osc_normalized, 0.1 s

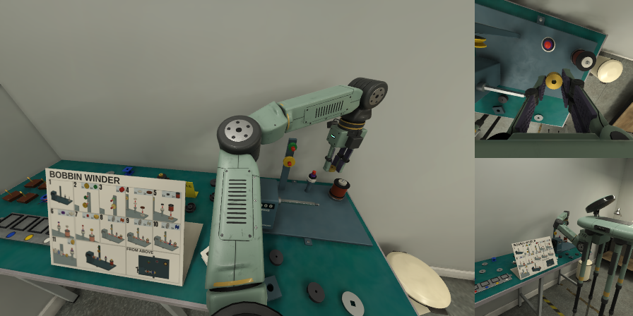R 726 -261 204, 0 -1 -100, 27 -96 1, 28. Base. Camera 243 12 554, 80 11 -58, 14 -99 0

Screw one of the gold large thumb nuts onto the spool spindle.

[0.054, -0.126, -0.027, 0.016, 0.012, -0.029, 0.69, 0.000, 0.000, 0.000]
